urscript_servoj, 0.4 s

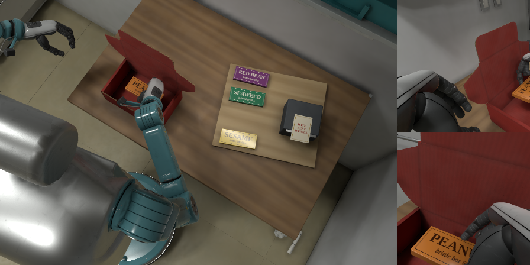R joints 9 11 -38 113 -1 -67 62, 418 -8 102, 7 50 -86, 99 -16 0, 29, tips 15 16 124, 15 77 125, 6 44 63. L joints 7 40 6 113 78 -73 -7, 420 253 212, -5 -47 -88, -87 46 -20, 26, tips 15 -26 124, 21 -67 125, 4 -67 125. Torso joints 406. Base. Camera 34 -368 1328, 25 11 -96, 38 -92 0
servoj([0.1654, 0.1915, -0.6698, 1.9790, -0.0140, -1.1655, 1.0902]) # right
rq_move(177) # right
set_thumb([0.015, 0.016, 0.124]) # right
set_index([0.015, 0.077, 0.125]) # right
set_middle([0.006, 0.044, 0.063]) # right
servoj([0.1298, 0.6915, 0.1004, 1.9698, 1.3690, -1.2673, -0.1298]) # left
rq_move(186) # left
set_thumb([0.015, -0.026, 0.124]) # left
set_index([0.021, -0.067, 0.125]) # left
set_middle([0.004, -0.067, 0.125]) # left
set_torso([0.406])
set_base([0.000, 0.000, 0.0000])

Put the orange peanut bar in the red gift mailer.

servoj([0.1938, 0.2106, -0.7835, 1.7571, -0.0893, -0.9509, 1.2333]) # right
rq_move(217) # right
set_thumb([0.017, 0.041, 0.119]) # right
set_index([0.018, 0.052, 0.119]) # right
